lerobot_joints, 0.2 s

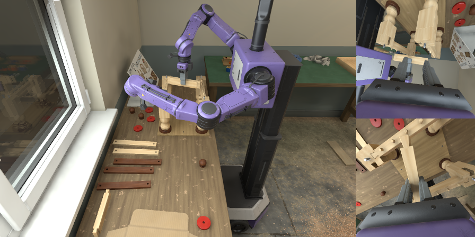R joints 130 25 64 111 97 88 66, 407 -43 293, 0 -1 -100, -31 -95 1, 21. L joints 77 37 113 70 -5 -121 -41, 524 113 316, -45 -72 -53, 85 -52 0, 40. Torso joints 822. Base. Camera 411 1128 897, 2 -80 -60, -100 -2 0
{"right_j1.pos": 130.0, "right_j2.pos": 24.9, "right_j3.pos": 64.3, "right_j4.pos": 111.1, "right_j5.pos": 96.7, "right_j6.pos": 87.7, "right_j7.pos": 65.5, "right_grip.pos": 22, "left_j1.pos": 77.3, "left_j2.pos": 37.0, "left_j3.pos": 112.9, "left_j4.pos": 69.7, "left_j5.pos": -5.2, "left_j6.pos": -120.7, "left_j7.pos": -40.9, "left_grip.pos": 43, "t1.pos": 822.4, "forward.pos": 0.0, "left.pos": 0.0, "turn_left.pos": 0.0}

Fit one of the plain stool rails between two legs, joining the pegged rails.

{"right_j1.pos": 126.1, "right_j2.pos": 13.3, "right_j3.pos": 68.5, "right_j4.pos": 101.8, "right_j5.pos": 97.6, "right_j6.pos": 87.5, "right_j7.pos": 56.0, "right_grip.pos": 9, "left_j1.pos": 77.3, "left_j2.pos": 37.0, "left_j3.pos": 112.9, "left_j4.pos": 69.7, "left_j5.pos": -5.1, "left_j6.pos": -120.7, "left_j7.pos": -40.8, "left_grip.pos": 43, "t1.pos": 822.4, "forward.pos": 0.1, "left.pos": 0.0, "turn_left.pos": 0.0}
